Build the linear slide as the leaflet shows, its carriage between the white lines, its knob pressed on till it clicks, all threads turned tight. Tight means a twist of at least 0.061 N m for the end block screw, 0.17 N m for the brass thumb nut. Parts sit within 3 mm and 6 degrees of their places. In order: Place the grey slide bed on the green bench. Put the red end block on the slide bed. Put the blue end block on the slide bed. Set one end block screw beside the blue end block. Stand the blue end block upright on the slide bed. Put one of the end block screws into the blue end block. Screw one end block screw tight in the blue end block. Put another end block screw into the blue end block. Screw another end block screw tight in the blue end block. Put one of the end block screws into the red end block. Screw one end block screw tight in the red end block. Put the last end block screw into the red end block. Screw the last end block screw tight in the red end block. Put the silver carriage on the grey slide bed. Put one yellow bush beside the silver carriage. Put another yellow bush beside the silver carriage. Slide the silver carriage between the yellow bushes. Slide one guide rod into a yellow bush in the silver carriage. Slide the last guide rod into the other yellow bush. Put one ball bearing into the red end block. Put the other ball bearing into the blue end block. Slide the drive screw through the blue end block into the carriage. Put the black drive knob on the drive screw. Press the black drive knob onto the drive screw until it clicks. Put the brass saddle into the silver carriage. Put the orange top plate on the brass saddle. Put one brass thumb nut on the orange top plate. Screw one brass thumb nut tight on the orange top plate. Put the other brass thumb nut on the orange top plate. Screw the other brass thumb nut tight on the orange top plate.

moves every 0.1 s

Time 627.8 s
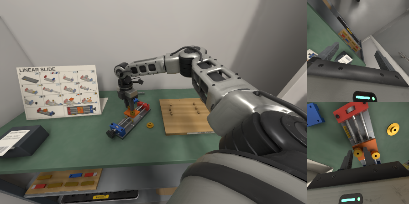C536 R467593364500600500583500445032e534523343 L389538253500600500427500431110e399491182 E457536

R500500500500443500500
R500500500500443500500
R500500500500444501500
R500500500500444501500
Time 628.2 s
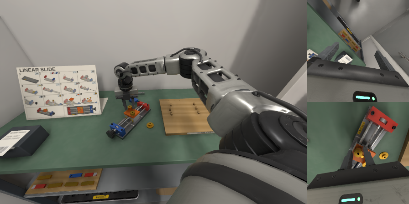C536 R467593364500600500596500527032e535525343 L389538253500600500427500431110e399491182 E457536

R501500500500443500500e501500500
R500500500500443500500
R499500500500443500500
R500500500500443500500
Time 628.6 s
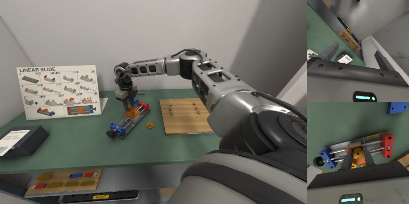C536 R467593364500600500543500590032e535526343 L389538253500600500427500431110e399491182 E457536

R501500500500443500500
R500500500500444500500
R500500500500444500500e500500500
R500500500500443500500
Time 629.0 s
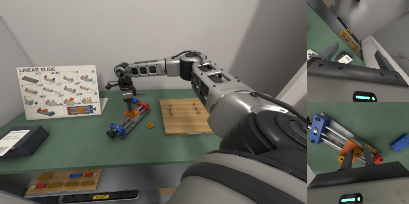C536 R467593364500600500460500592032e535527343 L389538253500600500427500431110e399491182 E457536

R500500500499443500500
R500501500499443500500
R500500500500456500468
R500500500500479500500
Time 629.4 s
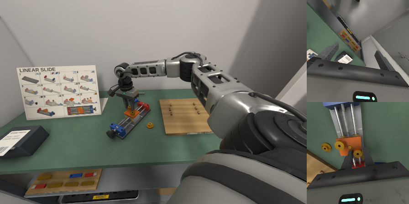C536 R467594364501600500407501536024e535528343 L389539253500600500427500431110e399491182 E457536

hold
hold
R499500500500513500500
R499500500500535500500e500494499
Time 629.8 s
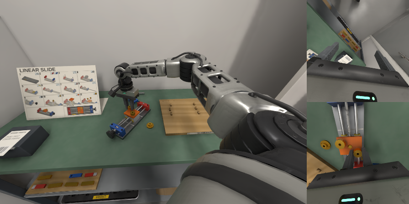C536 R467594364500600500408501539023e535528343 L389538253500600500427500431110e399491182 E457536

R500500500500551500500
R500500500500556500500
R500500500500557500500
R500500499500557500500
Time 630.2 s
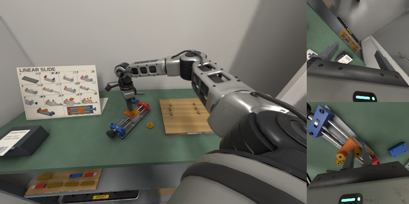C536 R467593364500600499464501593023e535527343 L389538253500600500427500431110e399491182 E457536

R500500499500557499500
R500500500500557499500
R500500500500557499500e499495499
R500500500500557500500
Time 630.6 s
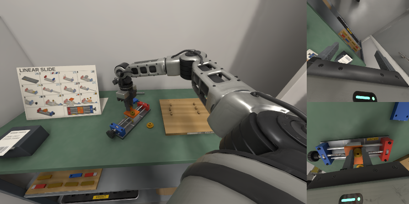C536 R467593364500600500548500588023e535526343 L389538253500600500427500431110e399491182 E457536

R500500500500557500500
R500500500500557499500
R500500500500557499500
R500500500500557499500
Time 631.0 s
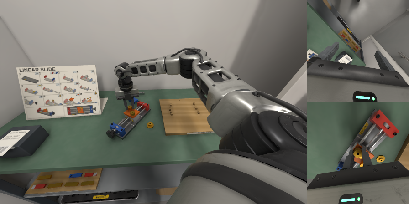C536 R467593364500600500598500521023e535525343 L389538253500600500427500431110e399491182 E457536

R500500500500557500500e499493499
R500500500500556499500
R500500500500556499500
R500500500500557500500
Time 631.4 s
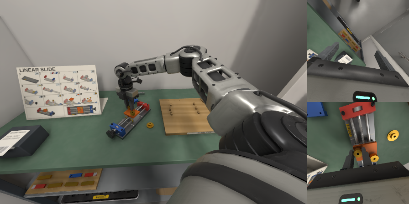C536 R467593364500600500580500440023e534523342 L389538253500600500427500431110e399491182 E457536

R500500500500557500500
R499500500500557499500
R499500500499544499500
R500500500500521500500
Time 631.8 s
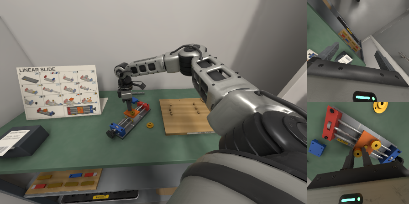C536 R467593364500600500515500401023e534522342 L389538253500600500427500431110e399491182 E457536

R500500500500506500500
hold
hold
hold
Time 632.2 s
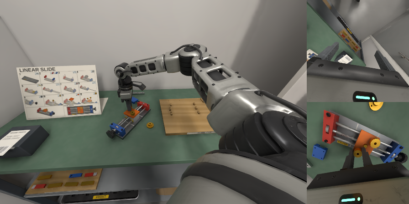C536 R467593364500600500509500400023e534522342 L389538253500600500427500431110e399491182 E457536

R500500500500499500510
R500500500500499500509
hold
hold
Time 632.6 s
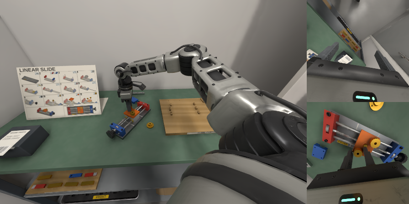C536 R467593364500600500510500401032e534522342 L389538253500600500427500431110e399491182 E457536

R500500499500488500500
R500500499500465500500
R500500500500449500500
R500500501499444500500e500501500
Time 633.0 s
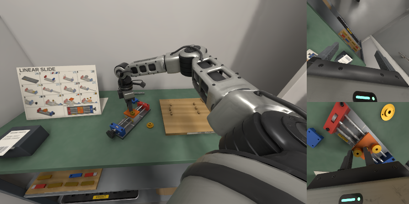C536 R467593364500600500552500415032e534523343 L389538253500600500427500431110e399491182 E457536

R500500500500443500500
R500500500500443500500
R501501500500443500500
R500500500500443500500
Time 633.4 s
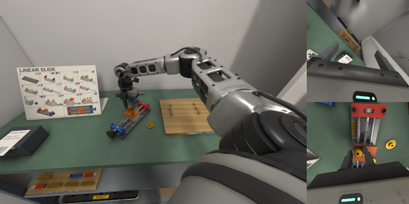C536 R467594364500600500599500484032e534524343 L389538253500600500427500431110e399491182 E457536

R500500500500443500500
R500500500500443501500
R500500500500444500500e501501500
R500500500500444500500
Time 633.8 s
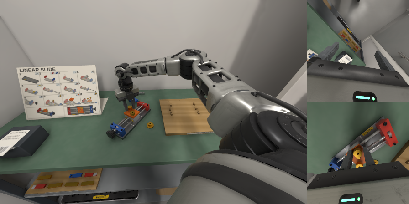C536 R467594364500600500577500564032e535526343 L389538253500600500427500431110e399491182 E457536

R500500500500443500500
R500500500500443500500
R500500500499443500500e499501500
R500500500499443500500
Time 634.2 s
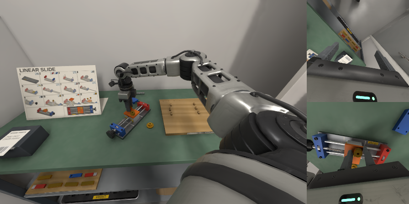C536 R467594364501600500501500600032e535527343 L389538253500600500427500431110e399491182 E457536

R500500500500443501500
R500500500500443501500
R500500500500444500500
R500500500500444500500e499499500
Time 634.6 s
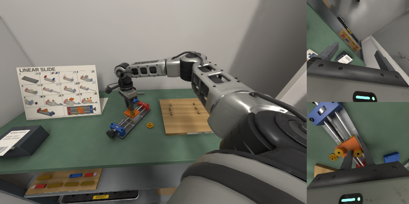C536 R467593364500600500425500567032e535528343 L389538253500600500427500431110e399491182 E457536

R500500500500456500468
R500500500500478500500
hold
R500500500
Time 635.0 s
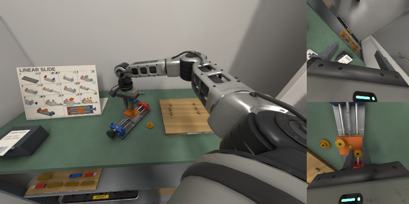C536 R467593364500600500405500531024e535528343 L389538253500600500427500431110e399491182 E457536

R500500500500513500500
R500500500500536500500
R500500500500552500500
R500500500500556500500
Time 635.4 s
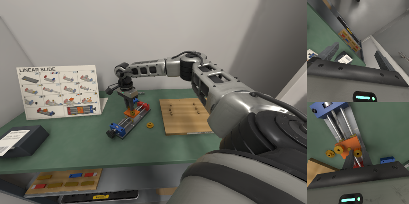C536 R467593364500600500429500570024e535528343 L389538253500600500427500431110e399491182 E457536

R500500500500557500500e498496500
R500500500500557500500
R500500500500557500500
R500500500500557500500
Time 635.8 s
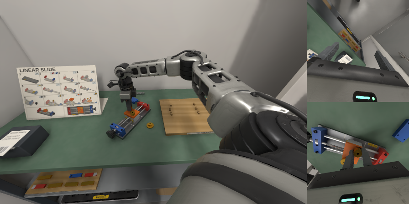C536 R467594364500600500507500600024e535527343 L389538253500600500427500431110e399491182 E457536

R500500500500557499500
R500500500500557499500e499496499
R500500500500557500500
R500500500500556500500
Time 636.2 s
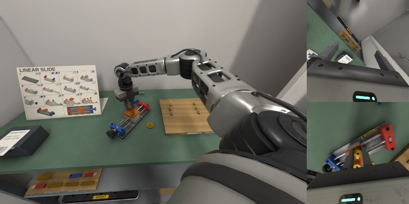C536 R467593364500600500580500560024e535525343 L389538253500600500427500431110e399491182 E457536

R500500500500556500500
R500501500500557500500e500494499
R500501500500557500500
R500501500500557500500
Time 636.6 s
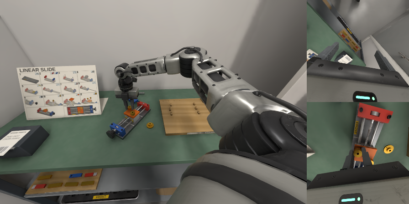C536 R467594364500600500598500479023e535524343 L389538253500600500427500431110e399491182 E457536

R500501500500557499500
R500501500500557499500
R500501500500557500500
R500501500500557500500
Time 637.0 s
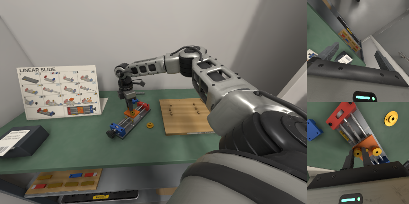C536 R467594364500600500557500418023e534523343 L389538253500600500427500431110e399491182 E457536

R500501500500544500500e499495499
R500501500500521500500
hold
hold
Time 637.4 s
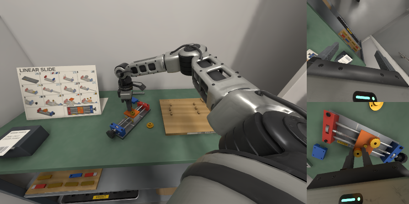C536 R467594364500600500509500400023e534522342 L389538253500600500427500431110e399491182 E457536

R500501500500500500510
R500501500500500500509
R500500500
hold
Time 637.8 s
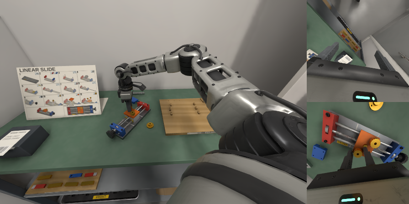C536 R467594364500600500509500400032e534522342 L389538253500600500427500431110e399491182 E457536

R500499500500495500500
R500500500500476500500
R500500500500455500500
R500500500500445500500
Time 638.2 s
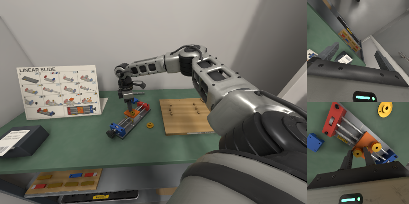C536 R467594364500600500543500410032e534523342 L389538253500600500427500431110e399491182 E457536

R500500500500443500500
R500500500500443500500
R500500500500444500500
R500501500500444500500e500500500
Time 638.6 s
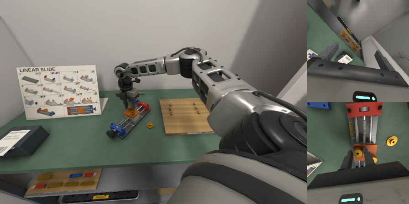C536 R467594364500600500596500474032e535525343 L389538253500600500427500431110e399491182 E457536

R500500501500443500500
R499499500500443500500
R500500500500443500500
R500500500500443501500
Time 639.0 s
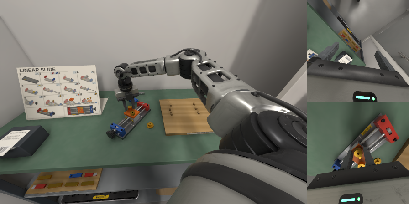C536 R467594364500600500583500556032e535526343 L389539253500600500427500431110e399491182 E457536

R501501500499443500500
R500500500500443500500
R499500500500444500500e501499499
R500500500500444500500
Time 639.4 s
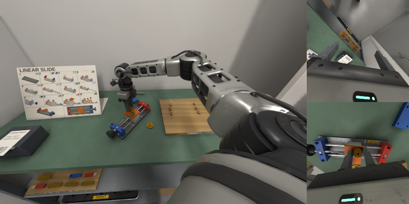C536 R467594364500600500512500599032e535526343 L389538253500600500427500431110e399491182 E457536

R500499500500443500500
R500500500499443500500
R500501500499443500500
R500500500500443500500
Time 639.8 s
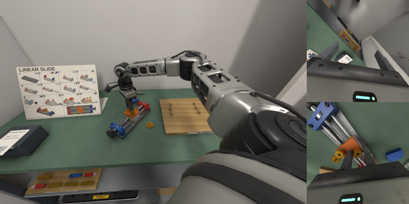C536 R467593364501600499433501574032e535527343 L389538253500600500427500431110e399490182 E457536

R500500500500447501468e502499500
R500500500500467501500
R500500500500489500500
hold
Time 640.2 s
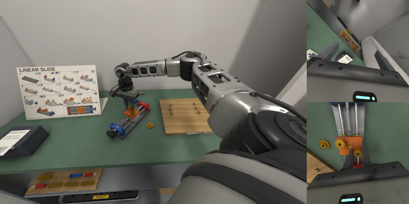C536 R467594364500600500405500532024e535528343 L389538253500600500427500431110e399491182 E457536

R500500500500504500500
R500500500500524500500
R500500500500545500500
R500500500500555500500
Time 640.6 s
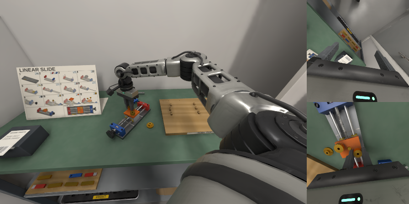C536 R467594364500600500422500562024e535528343 L389538253500600500427500431110e399491182 E457536

R500500500500557499500
R500500500500557499500e497497500
R500500500500556500500
R500500500500556500500
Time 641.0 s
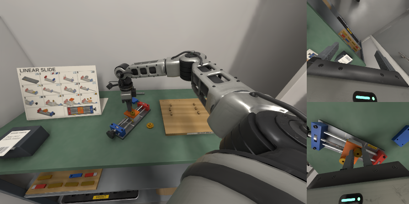C536 R467594364500600500496500600024e535527343 L389539253500600500427500431110e399491182 E457536

R500500500500557500500e500495499
R500500500500557500500
R500500500500557500500
R500500500500557499500
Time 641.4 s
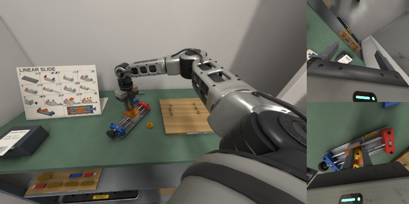C536 R467594364500600500565500576024e535525343 L389538253500600500427500431110e399491182 E457536

R500500500500557499500
R500500500500557500500
R500500500500557500500
R500500500500557500500e499493499
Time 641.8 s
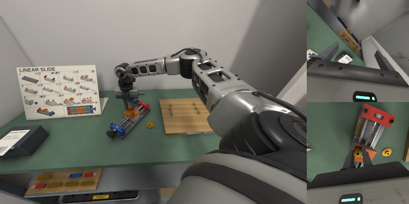C536 R467594364500600500599500490024e535525343 L389538253500600500427500431110e399491182 E457536

R499500500500557500500
R499500500500557499500
R499501500500558500500
R499501500500558500500
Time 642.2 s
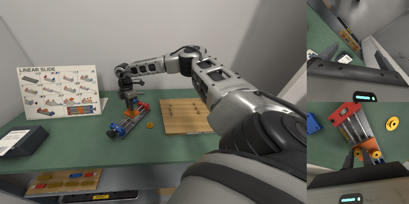C536 R467594364500600500558500418025e534523343 L389538253500600500427500431110e399491182 E457536

R500500500500554500500
R500500501500534500500
R500500500500513500500
hold
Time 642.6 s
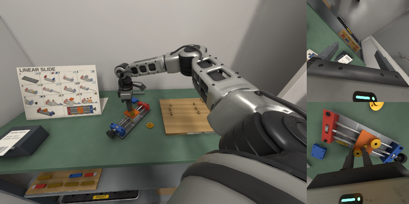C536 R467594364500600500510500400024e534522342 L389538253500600500427500431110e399491182 E457536

hold
R500500500500496500500
R500500500500493500500
R500500500500495500500
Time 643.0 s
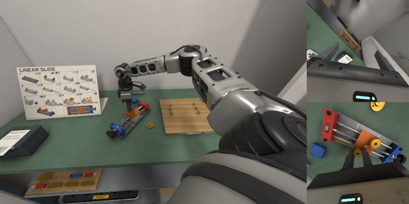C536 R467594364500600500514500401024e534522342 L389538253500600500427500431110e399491182 E457536

R500500500500498500510
R501500500500499500508
hold
R500500500
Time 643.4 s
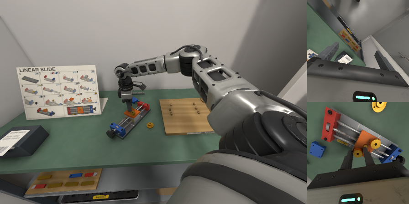C536 R467594364500600500516500401032e534522342 L389538253500600500427500431110e399491182 E457536

hold
hold
R500491500
R500483500500498500500
R500483497500489500500
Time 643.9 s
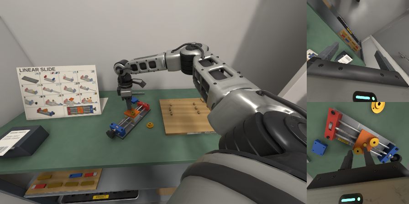C536 R467589364500600500520500402032e535521342 L389538253500600500427500431110e399491182 E457536

R500488494500478501540
R501492491501471502540
R502493488501468502534e509496500
R501494487501466502500e509494499
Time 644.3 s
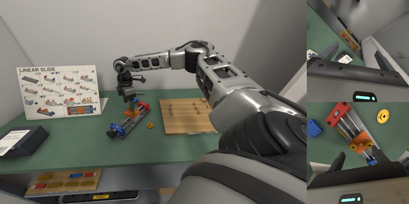C536 R468586359497600500560502420080e538520342 L389538253500600500427500432110e399491182 E457536

R501495486502466502500e510496499
R502496486502467502500
R501495486502467501500
R501496486502467501500
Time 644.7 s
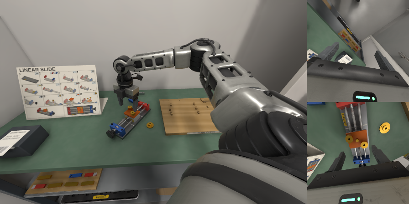C536 R468583353494600502591506460080e542519342 L389538253500600500427500431110e399491182 E457536

R501497486503467501500
R502497486503467502500
R502497486503467502500
R502497486503467501500
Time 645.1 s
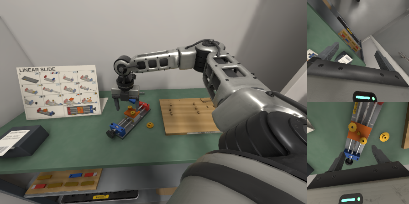C536 R469582347491600503599509510080e545519342 L389538253500600500427500431110e399491182 E457536

R501498485503467501500
R501498485504467501500e505497499
R502498486505467501500
R502497486505467501500
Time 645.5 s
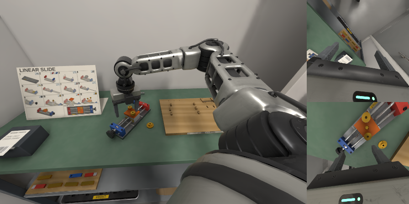C536 R470581341488599504582508557080e548519342 L389538253500600500427500431110e399491182 E457536

R501498485504467501500
R501499485504467501500
R501499486505467501500
R501501488505470500500
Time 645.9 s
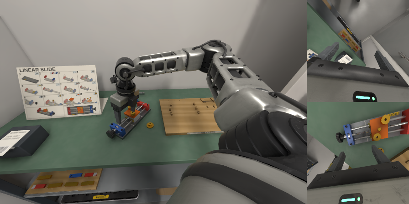C536 R470581334484599504544503590080e550520342 L389538253500600500427500431110e399491182 E457536

R501503490505474500500e502500500
R500503494503484500500e501499500
Re501498500
R500500499
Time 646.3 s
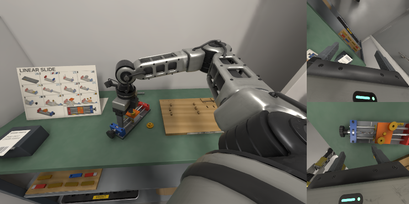C536 R471582332484599505526500597080e550520342 L389538253500600500427500431110e399491182 E457536

hold
hold
hold
hold
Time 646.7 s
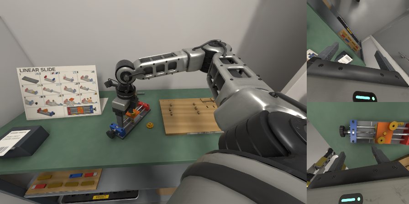C536 R471582332484599505526500596080e550520342 L389539253500600500427500431110e399491182 E457536

hold
hold
hold
hold
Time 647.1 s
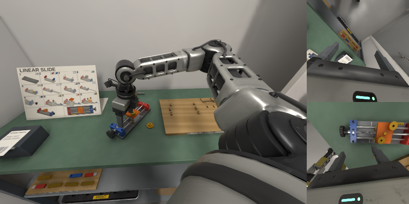C536 R471582332484599505526500596080e550520342 L389539253500600500427500431110e399491182 E457536

done
